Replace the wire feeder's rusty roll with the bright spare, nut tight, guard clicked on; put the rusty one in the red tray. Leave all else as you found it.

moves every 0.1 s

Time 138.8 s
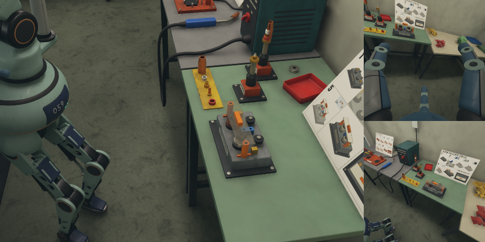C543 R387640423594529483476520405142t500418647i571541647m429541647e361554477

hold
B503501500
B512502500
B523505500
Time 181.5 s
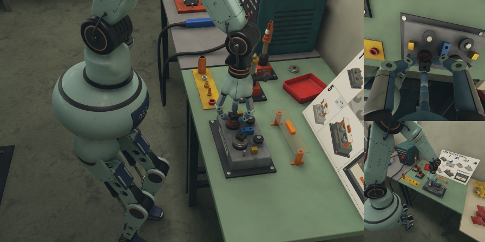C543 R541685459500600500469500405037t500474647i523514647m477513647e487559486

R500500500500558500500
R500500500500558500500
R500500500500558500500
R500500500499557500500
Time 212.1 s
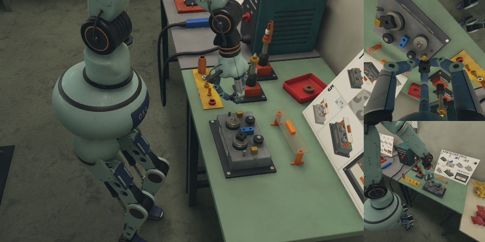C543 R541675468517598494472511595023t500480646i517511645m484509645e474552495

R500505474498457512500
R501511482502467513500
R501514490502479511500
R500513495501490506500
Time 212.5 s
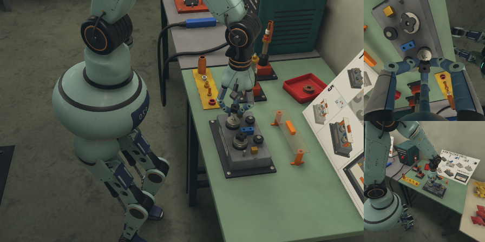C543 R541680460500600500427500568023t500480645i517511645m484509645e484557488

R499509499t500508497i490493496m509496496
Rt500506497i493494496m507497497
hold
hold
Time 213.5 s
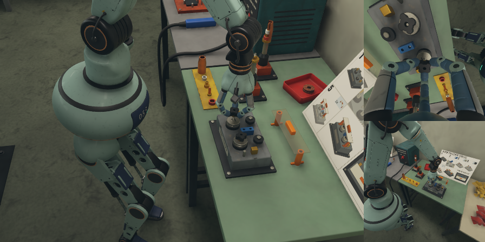C543 R541682459500600500426500567023t500480645i518510645m484510645e486558487

R501505499
R500505499
R500505500
R500505500
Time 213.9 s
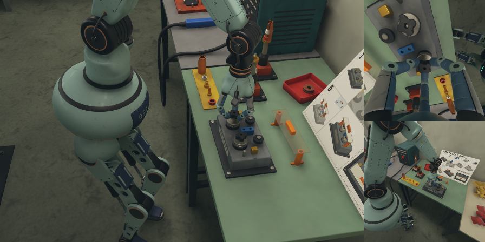C543 R541684459500600500426500567023t500480645i518510645m484510645e487559486

R500505500
R500504500
Ri491495496m507495497
Rt500507497i489494495m508494496
R500500500t500509497i487492494m510493495
hold
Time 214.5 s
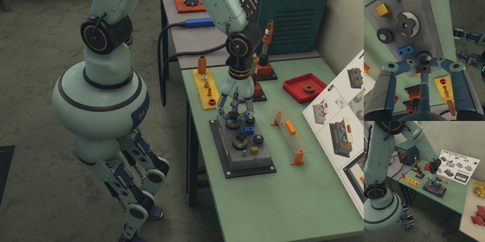C543 R541685459500600500426500567023t500480645i518511645m484510645e488559486

Rt500509496
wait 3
R500501500500523500500t500505498i492495496m506496497
R500501500500546500500
R499501500500554500500t500506498i491495496m507495497
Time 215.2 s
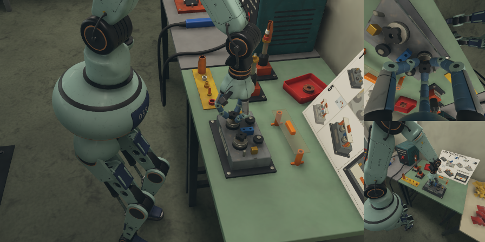C543 R541685459500600500462500593023t500480645i518511645m484510645e488559486

R499501501500554500500t500508497i489494495m508494496
R499501501500554500500t500509496i487493494m510493495
R499501501500555500500t500510496
R499501501500556500500
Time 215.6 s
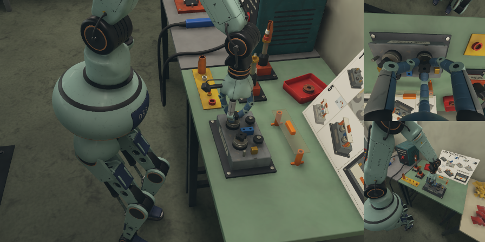C543 R540685459500600500533500594023t500480645i517511645m484509645e487559486

R500501502500555500500
R500501502500554500500
R500501502500555500500
R500501502500554500500
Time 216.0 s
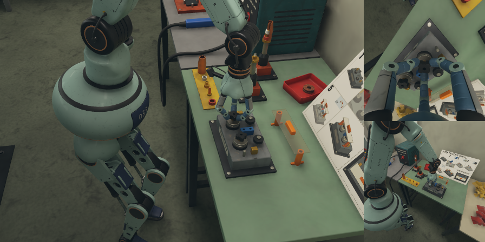C543 R540686460500600500592500538023t500480645i517511645m484509645e487559486

R500501501500554500500
R501501501500554500500
R501501502500555499500
R501502501500555499500m512495495
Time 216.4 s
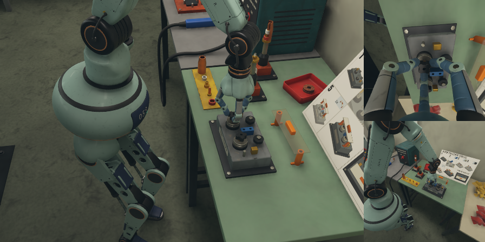C543 R541686460500600500586500449023t500481645i516511645m483509645e488559486

R501502501500555500500
R502501501500555500500
R502502500500555499500
R501502500500554499500
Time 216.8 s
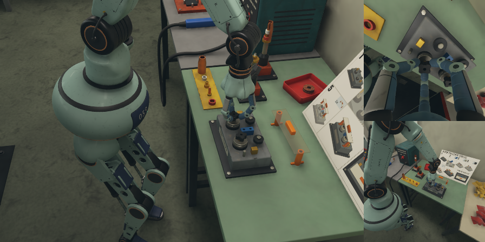C543 R541686460500600500519500402023t500481645i517511645m484510645e488559486

R501502500500554500500
R502502500500554500500
R501502499500556499500t500508496i488491494m512492494
R501502499500554499500
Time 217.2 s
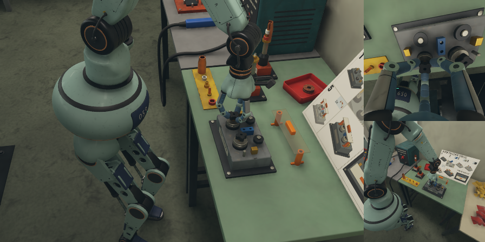C543 R541686460500600500449500414023t500482645i517512645m484511645e488559486

R501502499500555500500
R501502499500554500500
R500502499500554499500
R500502499500555499500
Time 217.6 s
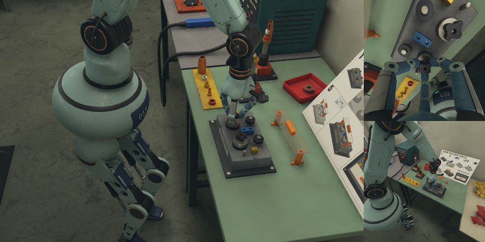C543 R541686459500600500400500491023t500481645i518511645m485510645e488559486

R500502499500550500500
R500502500500531500500i487493494m510493495
R501502500500511500500
hold
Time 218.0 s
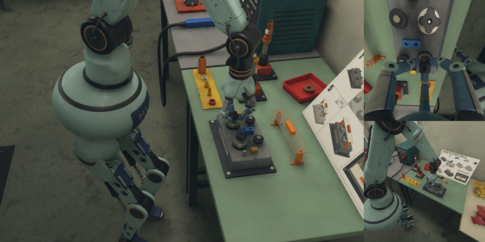C543 R541686459500600500404500529023t500481645i518511645m485510645e488559486

hold
R500500500500500500500
hold
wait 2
R500500500
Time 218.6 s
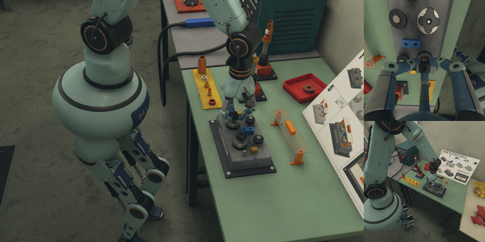C543 R541686459500600500404500529023t500481645i518511645m484510645e488559486

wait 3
Rm510494495
R501501500t500504499i494497498m505497498
R501502500500498500500t500499500i501500500m499500500
R501502500500496500500t500497500i502501500m498501500
R501502500500491500500t500496500i503501500m497502500
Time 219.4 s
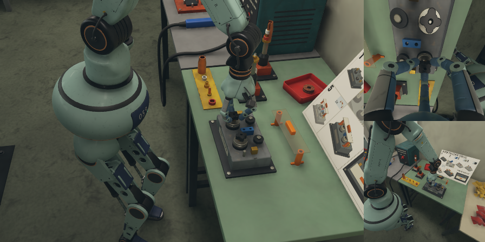C543 R541686459500600500404500527025t500480645i519512646m483510645e488559486

R501501500500472500500m498501500
R501500501500453500500t500499500
R500500501500445500500
R499500501500443500500m501501500
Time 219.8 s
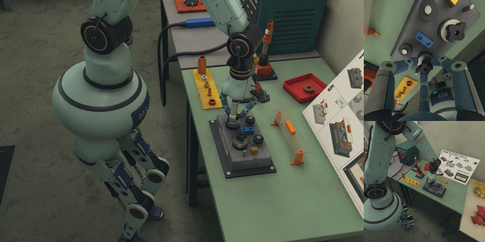C543 R541686459500600500406500467031t500477645i521512646m479510646e489560486

R500500500500442500500
R500500500500443500500m503501499
R500500500500442500500m503501499
R499499500500443500500i499500500
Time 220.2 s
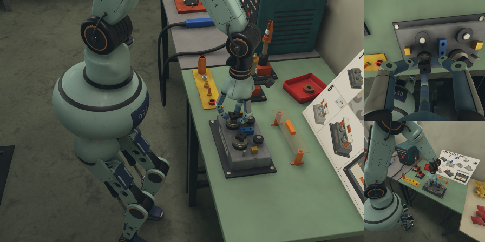C543 R541686459500600500466500406031t500477645i521512646m481512645e488559486

R499500500500443501500t500499500i500501500m498501500
R499500500500442501500t500498501
R500500500500443500500m498501501
R500500500500442500500i501500500
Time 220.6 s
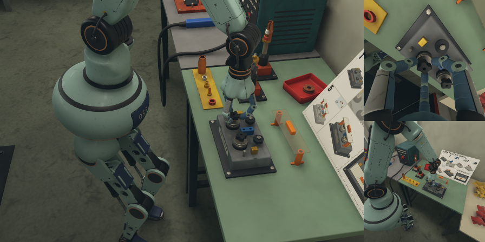C543 R541686460500600500540500408033t500476646i521513646m479513646e488559486

R500500500500442501500
R500500500500442501500m499500500
R500500500500443500500t500499500i501500501
R500500500500443500500m499500500
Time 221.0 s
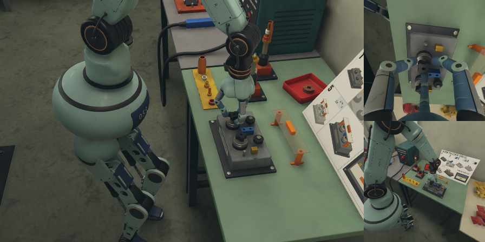C543 R541686460500600500599500484035t500475646i522513646m478513646e488559486

R500500500500443501500
R500500500500442501500i501500500
R500500500500442500500
R500499500500442500500
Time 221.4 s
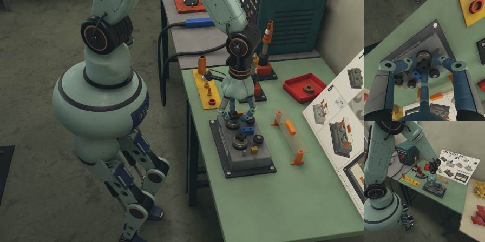C543 R541686459500600500576500566036t500474646i523513647m478513646e488559486

R500499500500443500500
R500500500500443500500
R500500500500443500500
R500500500500443500500
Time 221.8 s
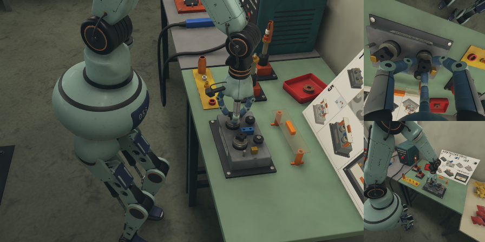C543 R541686459500600500508500600036t500474646i523513647m478513646e488559486

R500500500499443500500
R500500500499446500500
R500500500500466500500
R500500500500488500500
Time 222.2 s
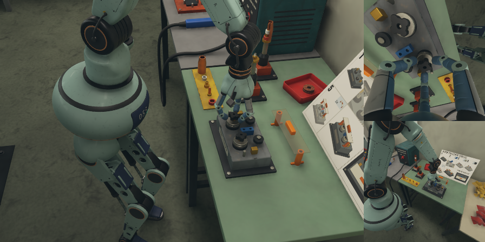C543 R541686459500600500432500574036t500474646i523513647m478513646e488559486

hold
hold
Rt500504500i496498500m503498500
R500500500500501500500
Rt500504500i496498500m504498500
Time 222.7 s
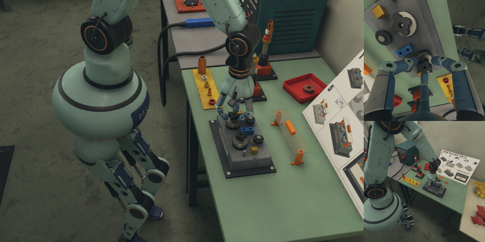C543 R541686460501600500432500573032t500477646i521512647m479512646e488559486

R500500500500501500500t500504500i496498500m504498500
R500500500500503500500t500499500i496498500m504498500
R500500500500508500500t500501500i499499500m500499500
R499500500500527500500t500506498i494496497m506496497
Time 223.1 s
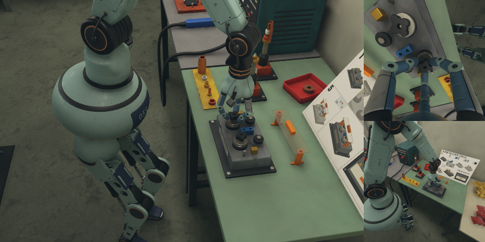C543 R541686460501600500436500577027t500477647i518510647m482511647e488559486

R500500500500547500500t500511495i488493493m512493493
R500500500500557500500t500513494i484493491m515491491
R500500500500557500500t500513494i484493491m516490491
R500499500500558500500i484494492
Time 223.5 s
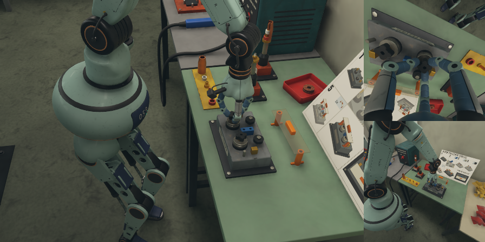C543 R541686459500600500499500600023t500480646i517507645m483511646e488559486

R500499500500557500500i485495493m515489492
R500499501500557500500
R500499501500558499500i485496493
R500499500500558499500
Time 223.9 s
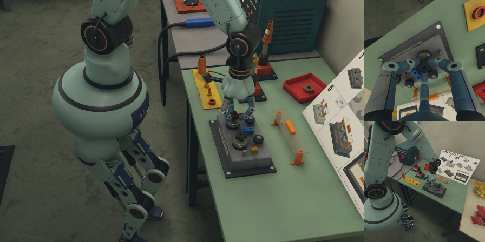C543 R541686459500600500576500565022t500480646i516507645m483511646e488559486

R500499501500557500500
R500499501501557500500
R500499501500557499500
R500499501500557499500
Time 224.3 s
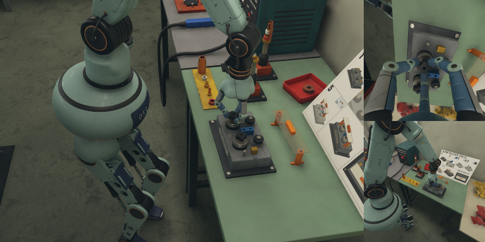C543 R541686459500600500596500472022t500480646i515507645m482511646e488559486

R500499501500557500500
R500499501500558500500
R500499501500557499500
R500499501500558499500i486496493m516489491
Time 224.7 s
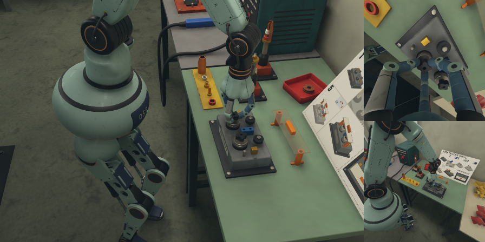C543 R541686459500600500540500409022t500481645i515508645m482511646e488559486

R500499501500558499500
R501499500500558500500
R500499500500558500500
R500499500500558499500
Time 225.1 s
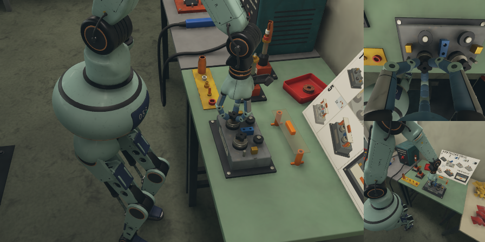C543 R541686459499600500455500410022t500481645i515508645m482511646e488559486

R500499501500558499500i485496493m517487490
R500499501500558500500
R500499500500558500500
R500499500499558500500
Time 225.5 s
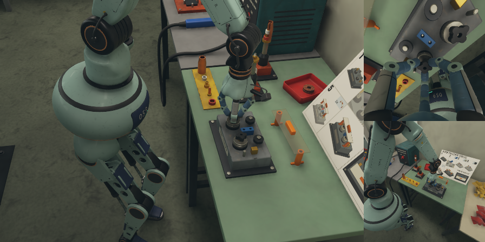C543 R541686459500600500403500478022t500481645i515508645m482511646e488559486

R500499501499553500500
R500499501500532500500
R500499501500512500500
hold
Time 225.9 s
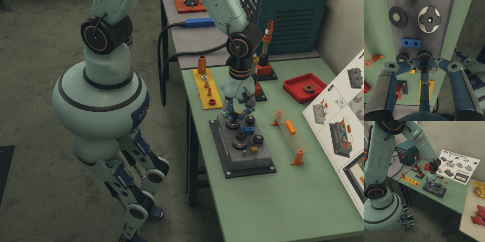C543 R541686459500600500404500529022t500481645i515508645m482511646e488559486

Ri484497493
Rt500508497i489497495m513490493
Rt500503499i496499499m505497498
R500499501500499500500t500499500i501500500m499500500
R500499501500496500500t500497500i502502500m497502500
R500499500500491500500t500496500i503502500m496502500
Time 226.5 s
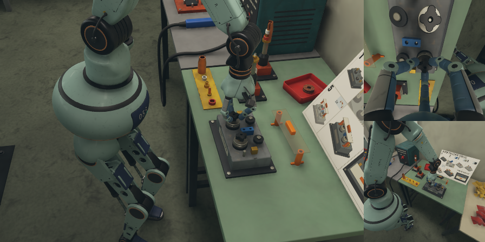C543 R541686459500600500404500527026t500479646i518509646m481512646e488559486

R500500500500472500500
R500500500500452500500i503502500
R499500500500445500500t500499500i503502500
R500500500500443500500t500499500
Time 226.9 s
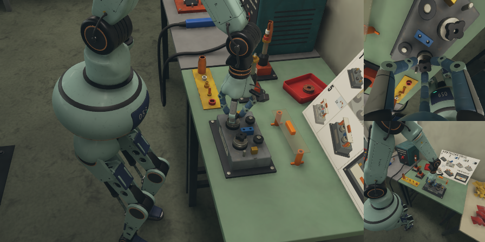C543 R541686460500600500406500467033t500476646i521512646m478514646e488559486

R500500500500442500500i502501500
R500500500500441501500i501500500
R500500500500442501500t500499500i501501500
R500500500501443500500m499500500
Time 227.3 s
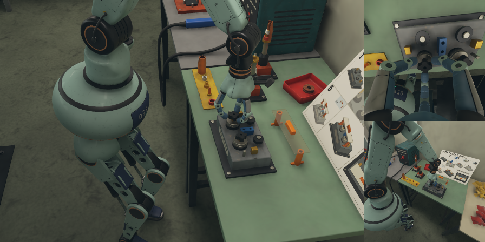C543 R541686460500600499466499406035t500475646i522512646m478514646e488559486

R500500500501442500500
R500500500500443500500
R500500500500444500500t500499500
R500500500500443501500
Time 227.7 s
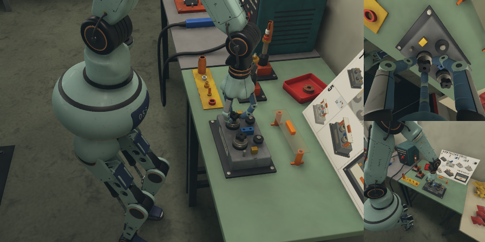C543 R541686460500600500551500414036t500474646i523513646m477514646e488559486

R500500500500443501500
R500500500500443500500
R500500500500443500500
R500500500500443500500
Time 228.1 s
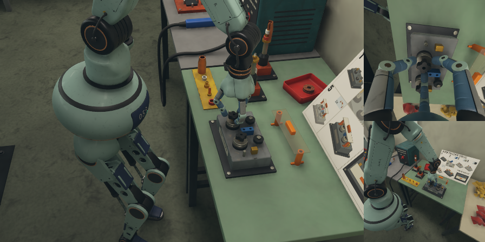C543 R541686460500600500599500484037t500473646i523513646m477514646e488559486

R500500500500443501500
R500500499500442501500
R500500500500443500500
R500500500500442500500
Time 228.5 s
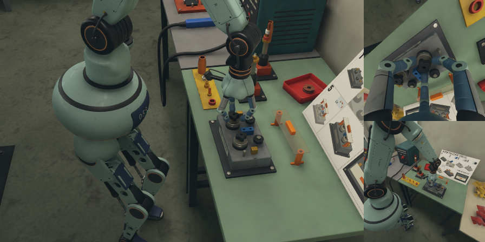C543 R541686459500600500576500565037t500473646i523513646m477514646e488559486

R500500500500442500500
R500500500500442501500
R500500500500443501500
R500500500500442500500
